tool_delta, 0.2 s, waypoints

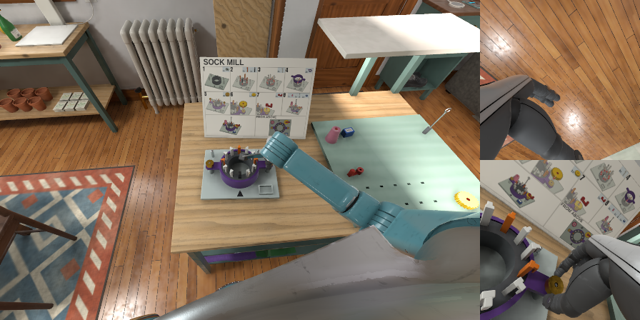R 101 573 410, 0 100 1, 23 0 97, 17, tips 14 25 124, 17 69 125, 6 45 70. L -248 786 -493, 15 25 -96, 18 -96 -22, 96, tips 15 12 123, 21 -106 124, 4 -106 125. Base. Head -21 54. Camera 1426, 0 81 59, 100 0 0

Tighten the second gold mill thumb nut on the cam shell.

R500500500500500500492t484507500i514494500m500500500 B500500500
